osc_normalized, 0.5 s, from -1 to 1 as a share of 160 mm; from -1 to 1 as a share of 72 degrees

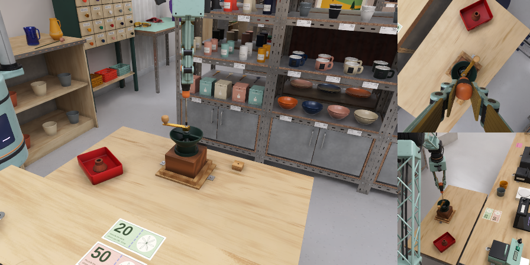R 776 259 1160, 0 0 -100, -52 85 1, 31. Base. Camera 1168 -457 1417, -38 78 -49, 89 45 2

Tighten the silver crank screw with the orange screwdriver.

[-0.004, 0.006, 0.037, -0.002, -0.003, 0.443, 0.75, 0.000, 0.000, 0.000]
